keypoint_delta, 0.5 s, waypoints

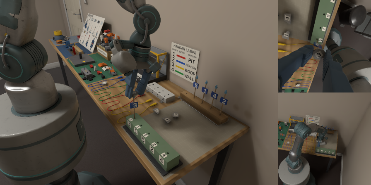R -39 324 529, -24 97 -2, -81 -21 -54, 30. Base. Camera 1313, -1 52 85, 100 2 0

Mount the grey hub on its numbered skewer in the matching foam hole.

R501496500511504508487497492 B500500500
